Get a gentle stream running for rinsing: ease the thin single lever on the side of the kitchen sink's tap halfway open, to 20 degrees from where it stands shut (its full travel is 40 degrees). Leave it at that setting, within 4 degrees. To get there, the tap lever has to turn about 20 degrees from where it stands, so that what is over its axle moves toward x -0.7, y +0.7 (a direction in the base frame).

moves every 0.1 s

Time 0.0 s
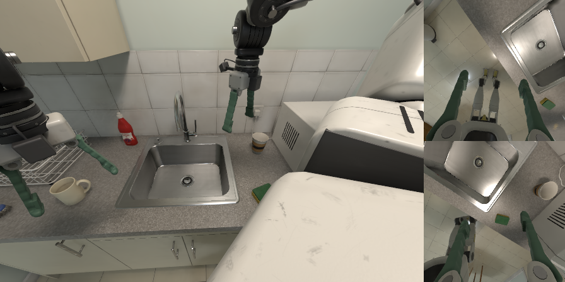C538 R524563362500600500568500574124e593471336 L424571301500600500567500574124e403488233

R500500500500500500489
R497502506501500502500
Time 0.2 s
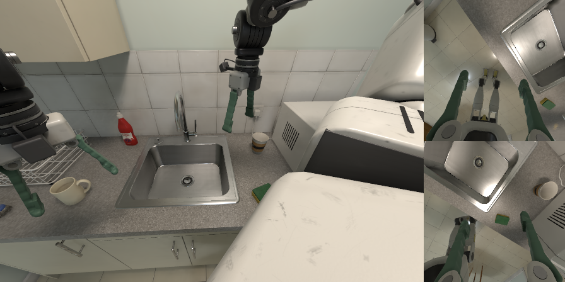C538 R524563362500600500568500574124e593471336 L424571301500600500567500574124e403488233

R492506515504501504477
R487511526507502507500
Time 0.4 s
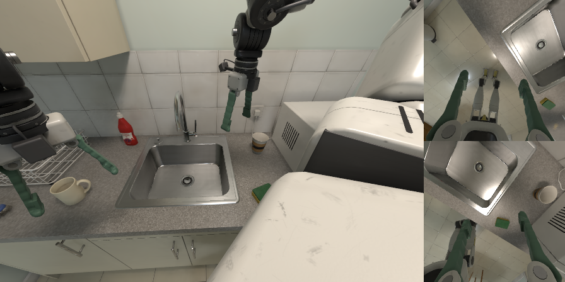C538 R522564365497600502568500573115e593473337 L424571301500600500567500574124e403488233

R482515536509503510475
R479517542510503511500
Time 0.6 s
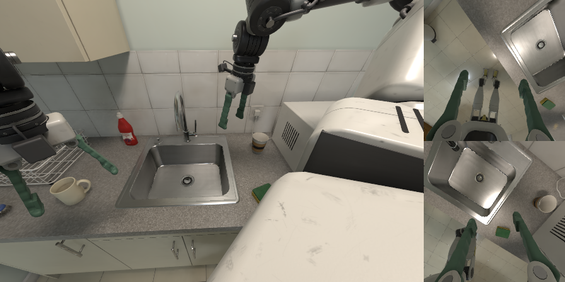C538 R517568375489599510570501572090e595476341 L424571301500600500567500574124e403488233

R477518545511503512488
R476519545511503512500
